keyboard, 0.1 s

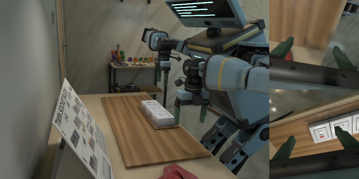R 164 282 1160, 0 100 0, 20 0 -98, 100. L 226 336 758, 0 100 0, 96 0 27, 100. Base. Camera 460, 1 28 96, 100 -3 0

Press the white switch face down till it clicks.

esc
